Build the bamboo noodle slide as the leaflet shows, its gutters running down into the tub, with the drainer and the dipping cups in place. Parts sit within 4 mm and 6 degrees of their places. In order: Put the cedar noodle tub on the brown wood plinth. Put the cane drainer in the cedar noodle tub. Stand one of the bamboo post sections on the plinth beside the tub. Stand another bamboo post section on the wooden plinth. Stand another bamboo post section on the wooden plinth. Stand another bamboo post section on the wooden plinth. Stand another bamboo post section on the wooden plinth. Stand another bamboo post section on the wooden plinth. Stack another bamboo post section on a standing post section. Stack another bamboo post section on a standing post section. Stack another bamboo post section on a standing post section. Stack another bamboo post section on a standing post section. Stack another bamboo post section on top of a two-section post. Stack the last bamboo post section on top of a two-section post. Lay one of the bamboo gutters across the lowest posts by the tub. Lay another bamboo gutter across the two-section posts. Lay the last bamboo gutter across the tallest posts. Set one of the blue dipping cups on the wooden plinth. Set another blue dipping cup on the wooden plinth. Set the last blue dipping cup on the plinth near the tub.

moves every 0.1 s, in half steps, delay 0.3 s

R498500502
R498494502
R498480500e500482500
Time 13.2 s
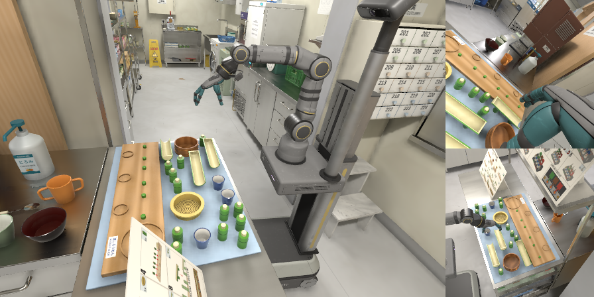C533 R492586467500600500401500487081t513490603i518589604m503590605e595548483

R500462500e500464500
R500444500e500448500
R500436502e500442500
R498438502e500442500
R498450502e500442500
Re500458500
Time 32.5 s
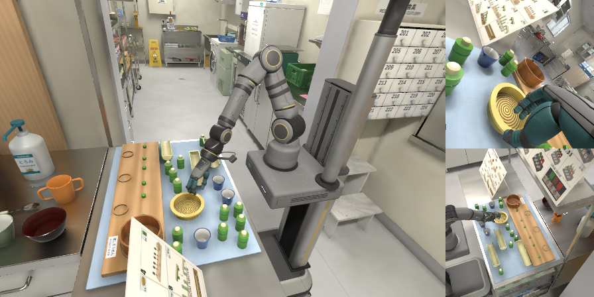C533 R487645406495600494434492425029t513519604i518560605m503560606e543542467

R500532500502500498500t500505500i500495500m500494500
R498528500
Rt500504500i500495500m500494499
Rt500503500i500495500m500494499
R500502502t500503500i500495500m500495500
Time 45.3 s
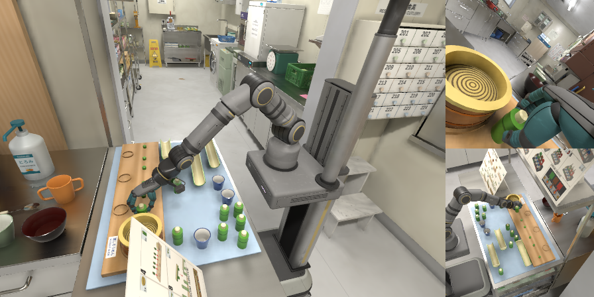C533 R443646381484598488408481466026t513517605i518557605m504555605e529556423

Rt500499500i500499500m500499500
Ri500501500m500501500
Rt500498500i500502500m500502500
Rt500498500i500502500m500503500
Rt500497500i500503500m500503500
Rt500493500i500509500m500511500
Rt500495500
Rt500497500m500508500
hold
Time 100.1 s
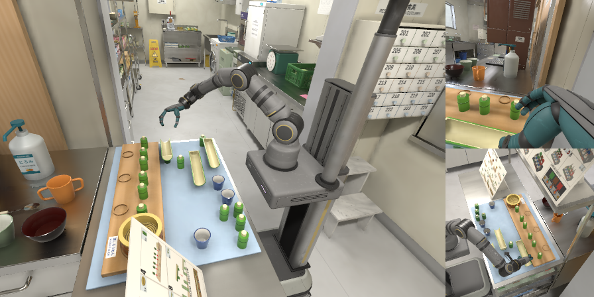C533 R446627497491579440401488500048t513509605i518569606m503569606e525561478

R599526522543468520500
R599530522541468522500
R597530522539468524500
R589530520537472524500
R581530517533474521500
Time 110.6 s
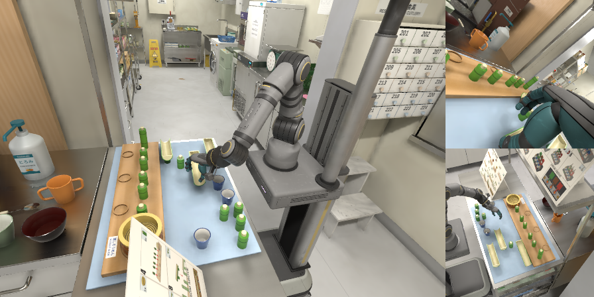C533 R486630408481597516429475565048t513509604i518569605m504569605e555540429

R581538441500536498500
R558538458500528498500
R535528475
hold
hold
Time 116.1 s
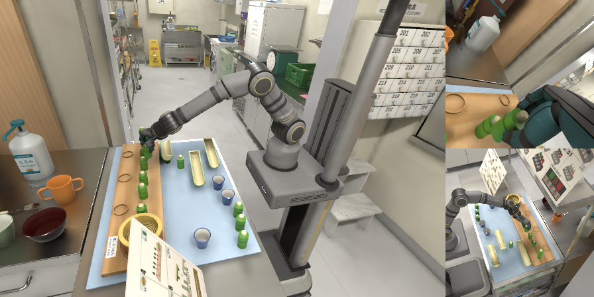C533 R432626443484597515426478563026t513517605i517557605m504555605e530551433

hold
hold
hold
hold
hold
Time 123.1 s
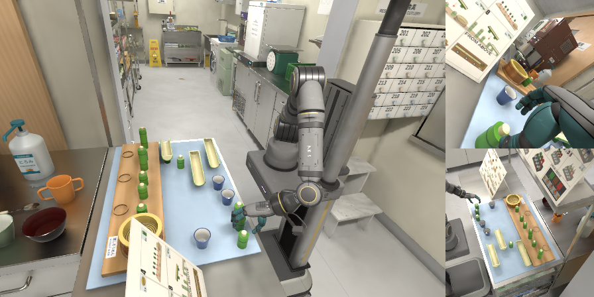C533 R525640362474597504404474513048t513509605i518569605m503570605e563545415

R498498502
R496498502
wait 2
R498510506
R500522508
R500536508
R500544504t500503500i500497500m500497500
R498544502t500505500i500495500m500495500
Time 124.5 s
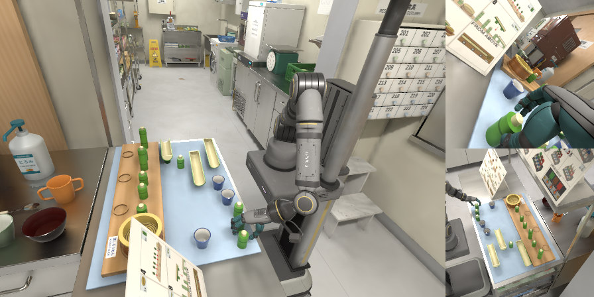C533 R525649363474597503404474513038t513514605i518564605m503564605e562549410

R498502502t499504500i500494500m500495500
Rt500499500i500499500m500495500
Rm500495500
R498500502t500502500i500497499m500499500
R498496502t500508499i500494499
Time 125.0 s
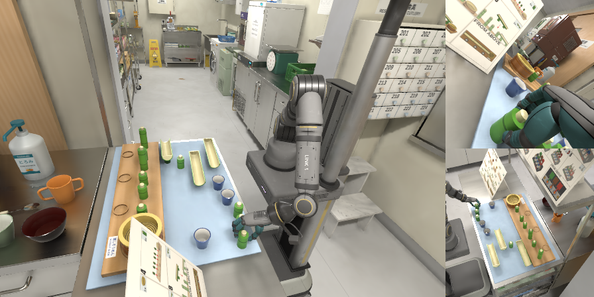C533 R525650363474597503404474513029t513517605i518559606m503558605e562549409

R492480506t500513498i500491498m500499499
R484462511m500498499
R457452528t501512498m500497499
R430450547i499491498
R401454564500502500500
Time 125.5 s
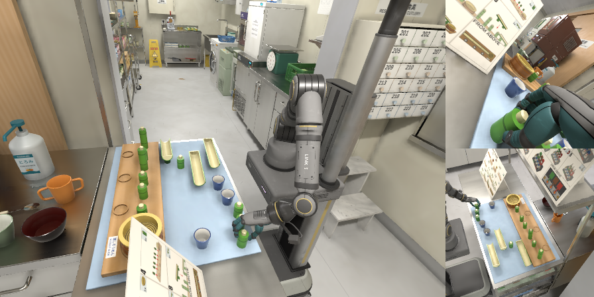C533 R525649363474597503404474513027t512517605i518557606m503556605e562549409

R385458573t502512497
R375462581500504498500t502513497m500497499
R370466583500504498500t502514497i499490498m500496499
R370468585500504498500t502515497i499490497
R370470585500504498500i499489497
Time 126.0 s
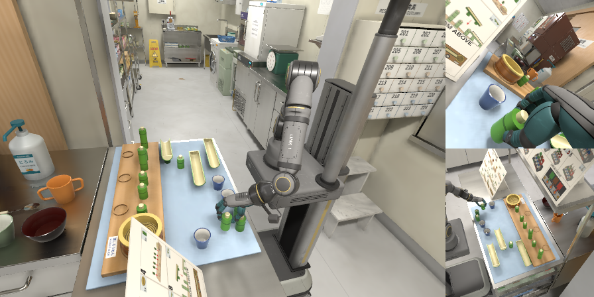C533 R507639374475597503404474514026t512518605i518557606m503556605e559542421

R370470587
R368472587500504500500
R368472587500504500500
R368474585500504500500
R368474587500504500500
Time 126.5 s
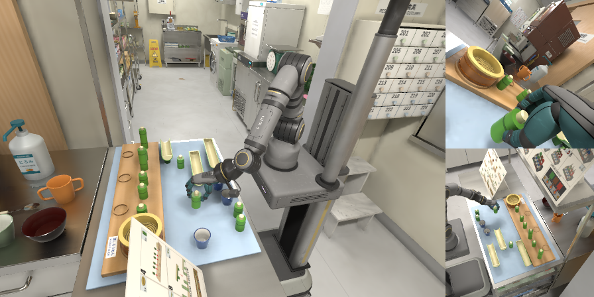C533 R484634389476597504404476516026t513518605i518557606m503555605e556539428

R368474585498504500500
R368476587498504498500
R370478585
R377480581500504500500
R387484573
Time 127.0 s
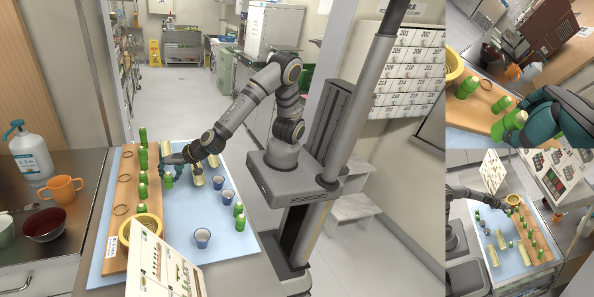C533 R459629405477597505404477519026t513518605i518557606m503555605e549540431

R405490560500502500500
R426494549
R451498532
hold
hold
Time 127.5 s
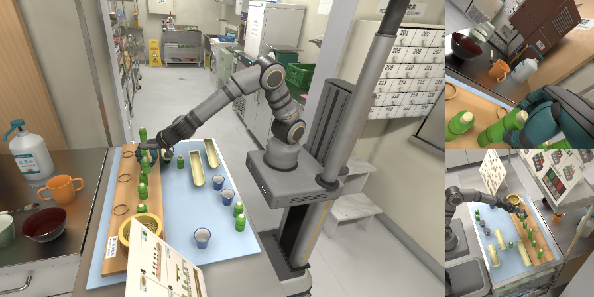C533 R437626420479598505405478521026t513518605i518557606m503555605e538545433

hold
hold
hold
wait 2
R502500500
hold
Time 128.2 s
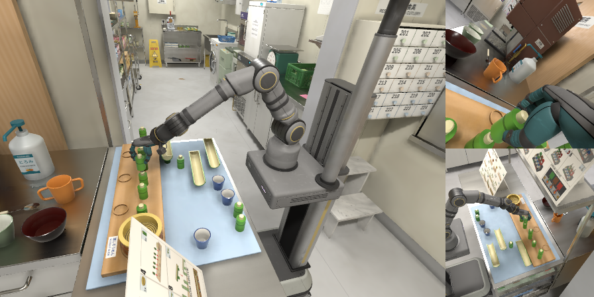C533 R432626423478598505405478521026t513518605i518557606m503555605e534547434

hold
Rt500515496
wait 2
R500508500498500500500
R500518498
R500524498498500498500
R500524500
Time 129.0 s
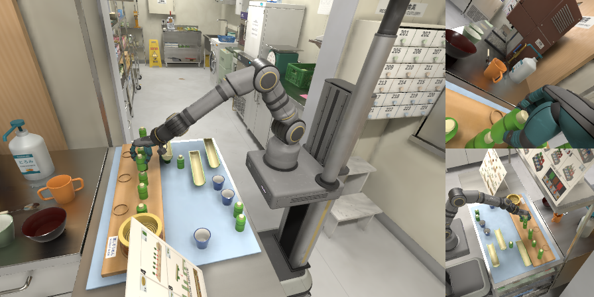C533 R433626422478598505405478521026t512518604i518557606m503555605e534547434

R500522500
R500522502
R500520502
R500516502
R500510500t502515497m501496498
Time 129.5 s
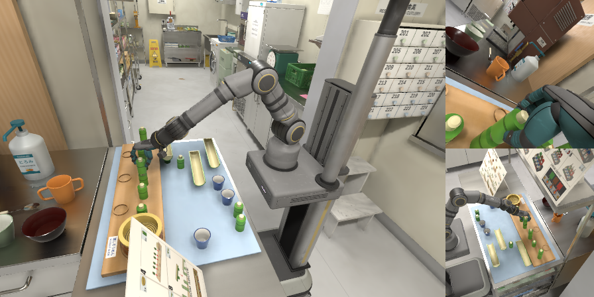C533 R433630422479598504405479521026t512518604i518557606m503555605e533548433

hold
hold
hold
Rt502512498i500492498m500497499
Rt501504500i500497500m500499500
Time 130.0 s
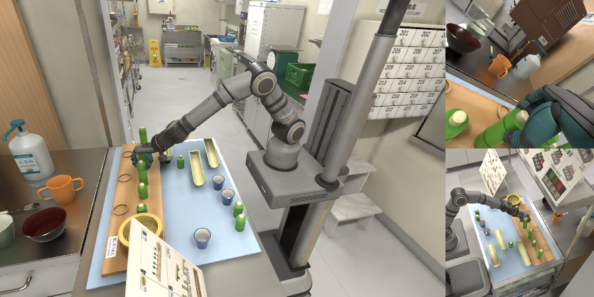C533 R433633422479598504405479521026t512518604i518557606m503555605e532550431

Rt500499500i500501500m500501500
Rt500499500i500501500
Rt500498500i500502500m500502500
Rt500498500i500502500m500503500
Rt500495500i500507500m500508500
Rt500493499i500510499m500510500
R500498502t501496499i500508499
Rt501498500m500505500
Ri500501500
hold
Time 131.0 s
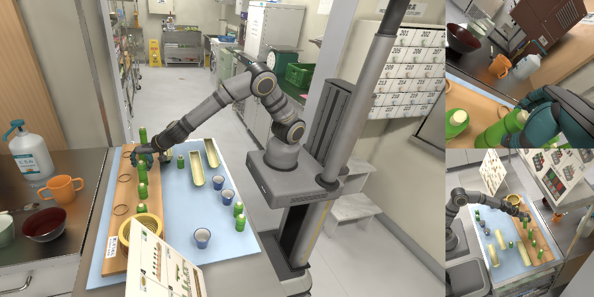C533 R433633422479598504404479521040t512512605i518565606m503564605e532550431

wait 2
R502478500i500501500m500501500
R508454496500502500500
R526430489500504500500
R551420476500506500500
R582428461500508502500
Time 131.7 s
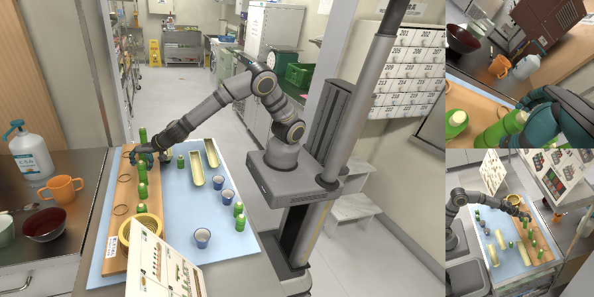C533 R433632422479598504404479521047t513510605i518569605m503569605e532549431

R608446448502510502500t500499500
R625470441502512502500
R635490438502514500500
R637506436500514500500
R637516436500514500500
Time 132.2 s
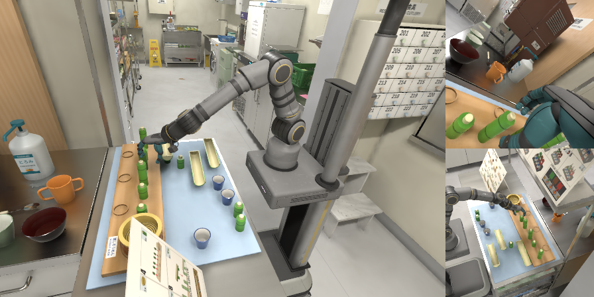C533 R446619416478597505406478525048t513509605i518570605m503569605e543542435

R637524436500514500500
R637530438502516500500
R635536438502516500500
R635540438502516502500
R633542437502516502500
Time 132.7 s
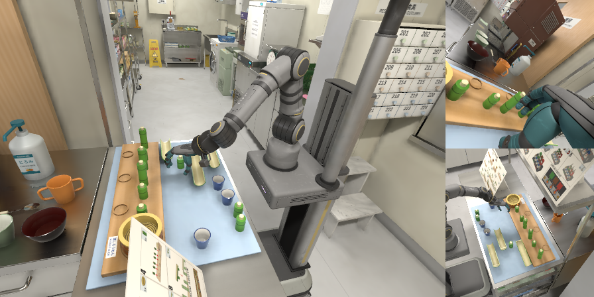C533 R472621403478597507409477534048t513509605i518570605m503569605e556537436

R633544437502514502500
R633546437502514500500
R631550437502514500500
R623548441502514500500
R610546449502514500500
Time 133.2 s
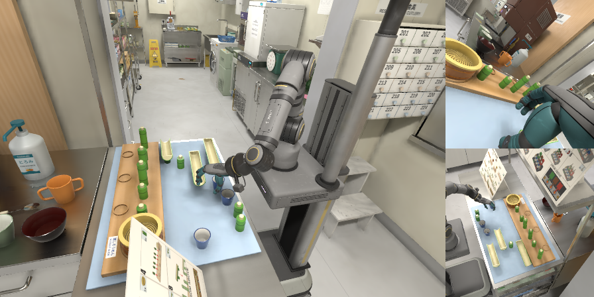C533 R498628390477597510413475543048t513509605i518570605m503569605e559538431

R590542460e498528444
R569536469500508500500
R543524482
R522512491
hold
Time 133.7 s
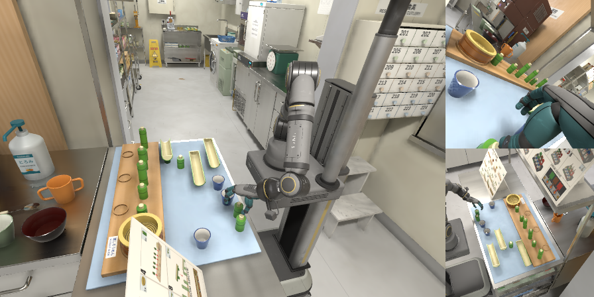C533 R521638379477597513417474550048t513509605i518570605m503569605e560544417

hold
R500500500
hold
R498502502
R500512504500500498500
R500524506
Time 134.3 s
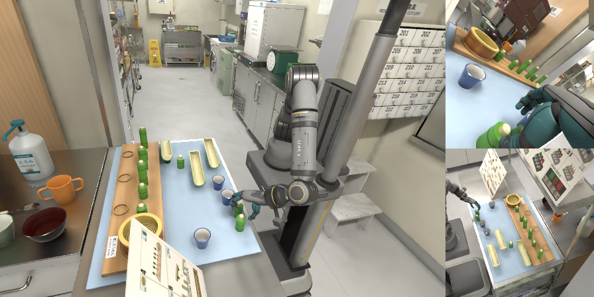C533 R524640378478597513418474551048t513509605i518570605m503569605e560545415

R500536506
R500544504t500503500i500497500m500498500
R500544504t500505500i500495500m500495500
R498538502t500505500i500495500
R498528502500500500500t500505500i500495500m500495500
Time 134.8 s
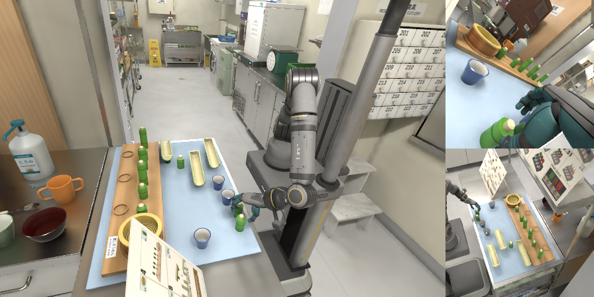C533 R525643378478597513418475551048t513509605i518569605m503569605e559546414

R498518502t500504500i500495500m500495500
R498510502t500504500i500495500m500495500
Rt500504500i500495500m500495500
Rt500504500i500495500m500495500
Rt500499500i499500500m500495500
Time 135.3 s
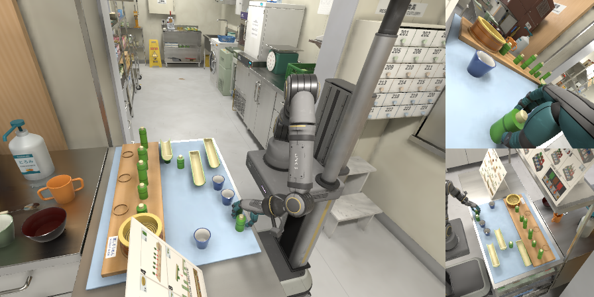C533 R525650378478597514418474551034t513515605i518562605m503562605e558549409

Rt500499500i500501500m500495500
Rt500506499i500496499m500500499
R500496502t500512498i500493499m500499499
R500478502t500508498i500495499m500501499
R496454504t500508499m500499500
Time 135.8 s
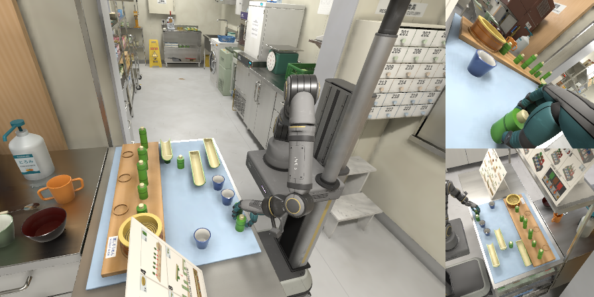C533 R525650378478597514418474551030t513516605i518560605m503556605e558550409

R486428511t501509498i500494498m500497499
R471412525
R444412548t501510498i499493499
R419422567
R398436584500502500500t502512498i499492499m500496500
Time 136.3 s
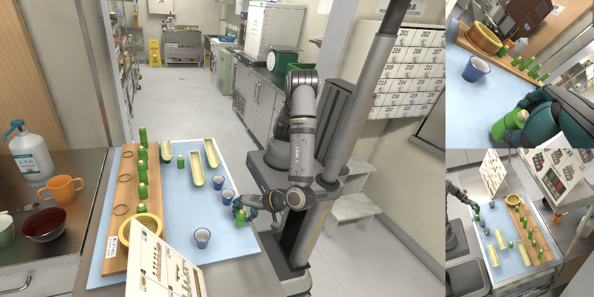C533 R524643379478597513418475551027t512518604i518558605m503558605e559547413

R390448592500504498500t502513497i500491498m500496499
R386456597t502514497
R384462599500504500500
R382466599500504500500i499491498
R382468599
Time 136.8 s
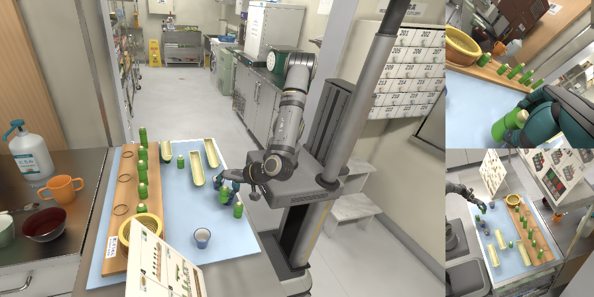C533 R507630392479597513418475552026t513519604i518558606m503557605e560538428

R382470599500504500500
R382474599
R382476599500504500500
R380476599
R380478599500502500500
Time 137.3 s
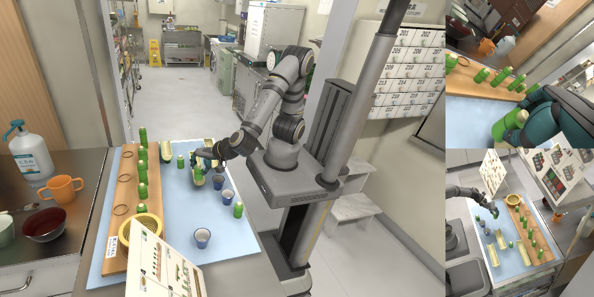C533 R485623411481597514419476554026t513519604i517558605m503557605e559536438

R380482601498502500500
R380484601498502500500
R380488601498504500500
R380490599
R378494599500504500500
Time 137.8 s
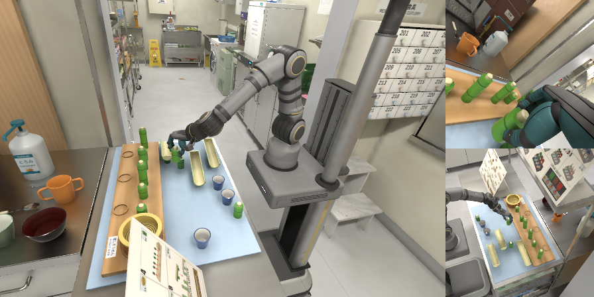C533 R462619430482597514420477556026t513519604i517558605m503557605e554537439

R378500599
R380508597
R388520591498502502500
R403532580498502502500
R425544561
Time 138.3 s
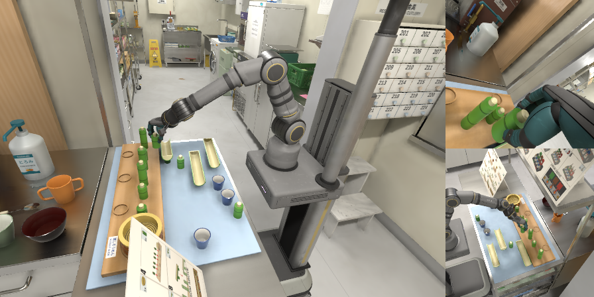C533 R439618450483598514421478558026t513519604i517558606m503557605e540542439

R450550540500502502500
R471540521
Rt500514497i500490497
hold
hold
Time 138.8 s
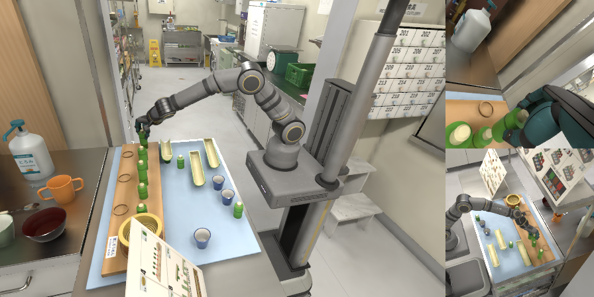C533 R423625463483598514422478559026t513519604i517558606m503557605e526552442

hold
hold
R500504496498500498500
R498508492496500498500
R498512494
R498514496
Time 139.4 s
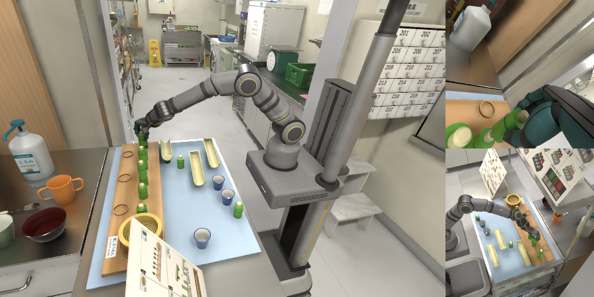C533 R422627464483598514422478559026t512519604i518557605m503557605e523554441

R498516498498500500500
R500518498
R500520500t503514497i499491498m501497499
R500522500
R500520502
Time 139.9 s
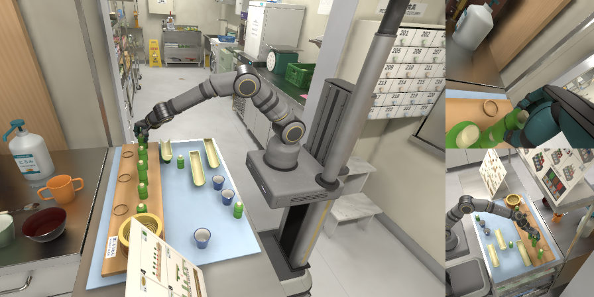C533 R422629463483598512422480559026t512519604i518557605m503557605e523555442

R500516502
R500510502
hold
hold
hold
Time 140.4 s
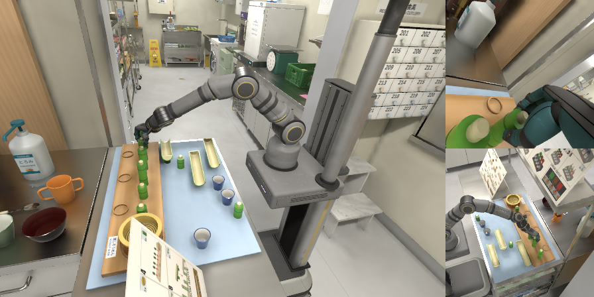C533 R422633463483598512422480559026t513519605i518558605m503557605e521556441

Rt500507499i500495499m500498500
Rt500499500i500499500m500499500
R500502500i500501500m500501500
Rt500498500i500502500m500502500
Rt500498500i500502500m500503500
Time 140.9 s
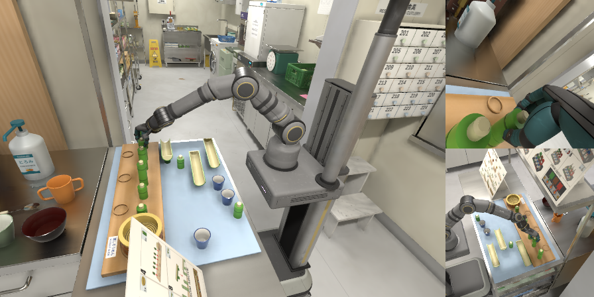C533 R422633463483598512422480559026t513519604i518558605m503557605e521557441

Rt500497500i500503500m500503500
Rt500492500i500508500m500509500
Rt500494500
hold
hold
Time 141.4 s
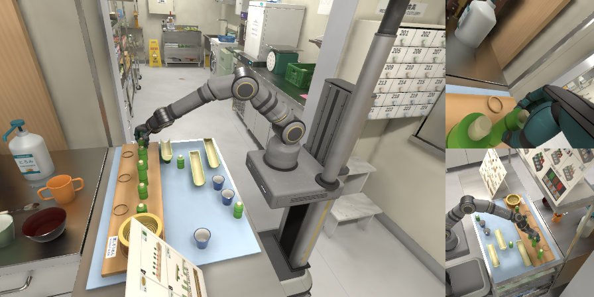C533 R422633463483598512422480559032t513516604i518561606m503560605e521557440

hold
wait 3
R500478502t500499500i500501500m500501500
R502458500
R518440499500502500500i500501500
R538438498500508500500
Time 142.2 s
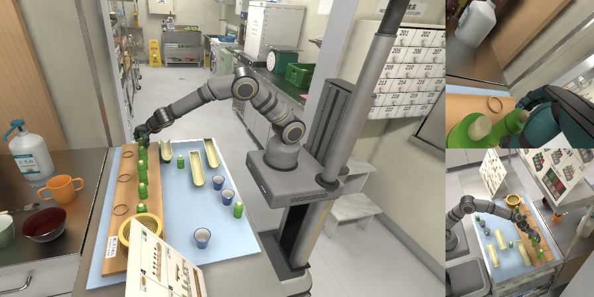C533 R422633463483598512422480559046t513510604i518568606m503568605e521557440

R568464493502520500500
R593494490502534502500
R609522488504544502500e547470466
R615538489504550502500
R615546489504552502500
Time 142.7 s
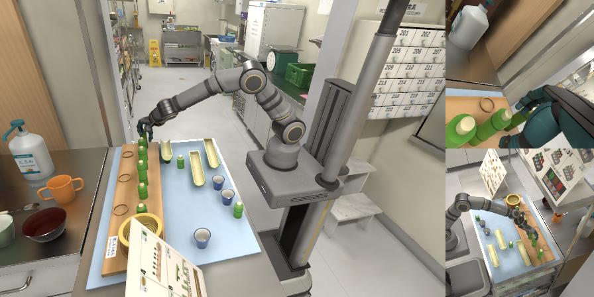C533 R428624462484598513426479564047t513509604i518569606m503569605e527551441

R613548489504550500500
R604550490506548500500
R592548492506544500500
R574544493504538500500
R556538494504530500500
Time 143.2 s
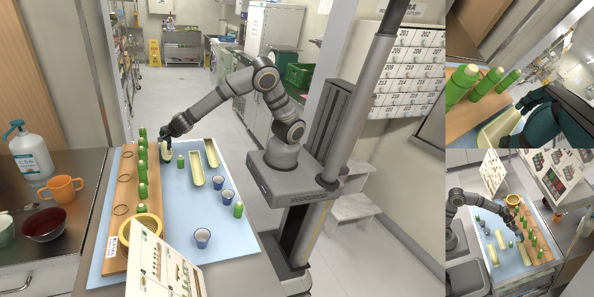C533 R450632459487597519450477583047t513509604i518569606m503569605e535546434

R534526497
hold
R506506500500504498500
hold
R500500502
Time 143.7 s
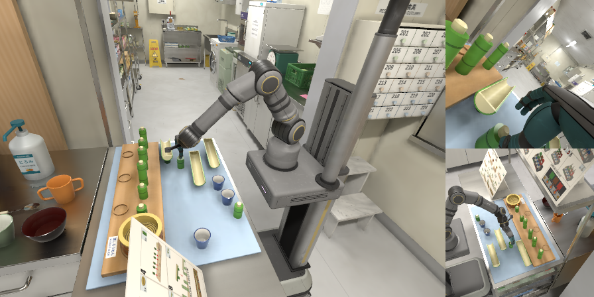C533 R463639458491597524469474591047t513509604i518569606m503569605e535548430

hold
hold
hold
R500512502
R500524502500500502500
R500538502
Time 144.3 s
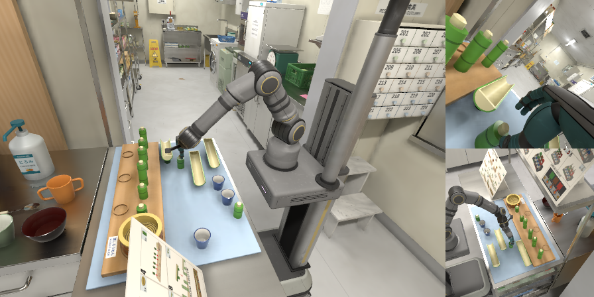C533 R463640458492597524469474592047t513509605i518569606m503569605e535548429

R500544502t500503500i500497500m500497500
R500544502t500505500i500495500m500495500
R500538500t500505500m500495500
R500528500t500505500i500495500m500495500
R500520500t500504500i500494500m500495500
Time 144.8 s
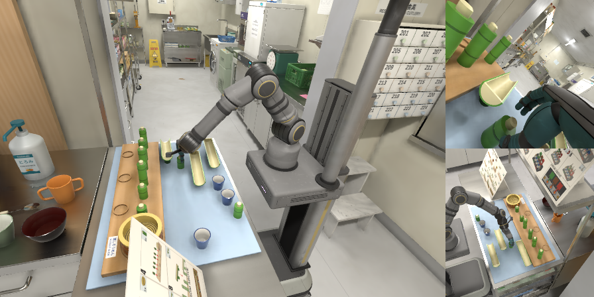C533 R463645458492597524470474592045t513510605i518568606m503568605e533550428

Rt500504500i500494500m500495500
Rt500504500i500494500m500495500
Rt500501500i500494500m500495500
Rt500499500i500499500m500495500
Rm500495500
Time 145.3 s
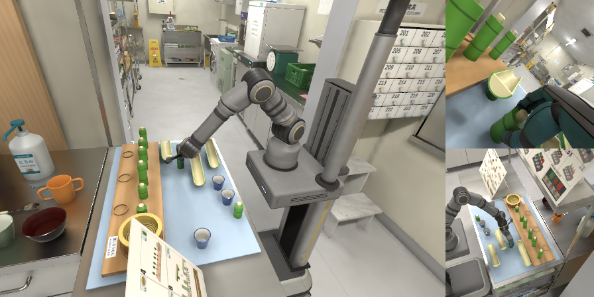C533 R463650458491597524470474592031t513517605i518560606m503560605e530553426

Rt500502500i500496499m500499500
R500498500t500508499i499492498m500499499
R500480500t501512498i499491498m500498499
R498456502
R494424504500494500500t501512498m500497499
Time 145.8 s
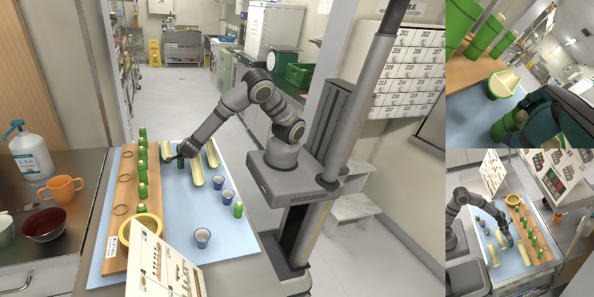C533 R463650458492597524470474592028t513516605i518558606m503555606e530553426

R486400503500488500500i500492498
R468384505498478500500
R448376508498472498500
R423382513498468498500i500491498
R401396516498466498500t501512497
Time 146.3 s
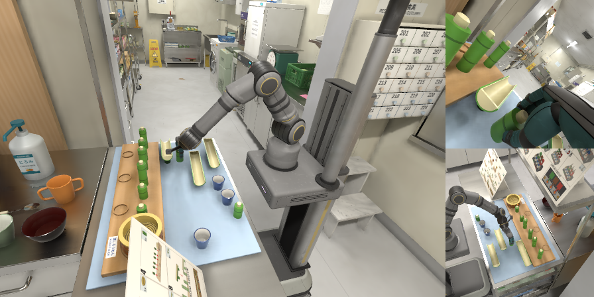C533 R462639459491597524466474591026t513517605i518557606m503555605e535548429

R381416517498464500500
R371434517498464500500t501513497i499490498
R369452517498466500500t502514497i499489497m501497499
R377468517498468500500t502515497
R395486516498474500500
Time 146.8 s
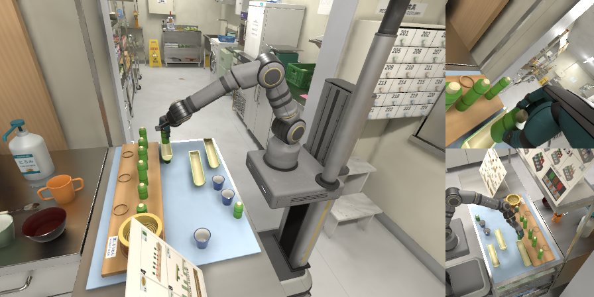C533 R443617461487597519445477580026t512517604i518557606m503555605e536545437

R419498513498478500500
R448502508
hold
hold
hold
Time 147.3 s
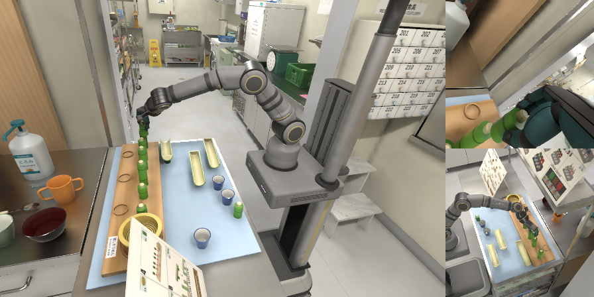C533 R423613463485598516432478570026t512517604i518556606m504555605e526552440

hold
hold
R498512500498500502500
R498522500494498504500
R498528500
R498526502
